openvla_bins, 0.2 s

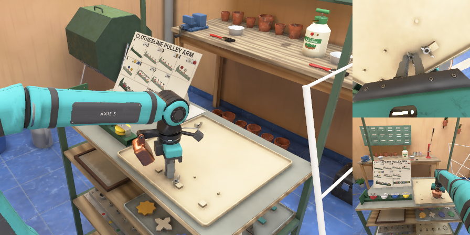R -21 168 1016, -2 87 49, 26 48 -84, 16. Camera 667, 2 -87 -49

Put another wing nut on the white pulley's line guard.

123 113 126 128 129 129 17
